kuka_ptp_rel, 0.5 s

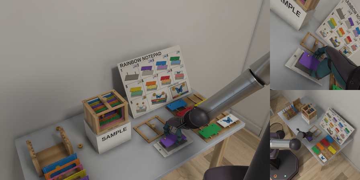R joints 12 68 43 113 31 -31 -76, 468 235 41, 2 -2 -100, 77 64 0, 47, tips 16 15 124, 24 77 125, 6 77 125, -10 41 61, -21 40 55. Torso joints 735. Base. Camera -268 314 811, 81 10 -57, 12 -99 -1

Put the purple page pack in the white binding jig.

PTP_REL {A1 -0.13, A2 1.44, A3 -0.28, A4 -0.53, A5 -1.24, A6 -0.59, A7 0.38}
GRIP(32.2)
SET_thumb({thumb_x -1.5, thumb_y 0.2, thumb_z 0.5})
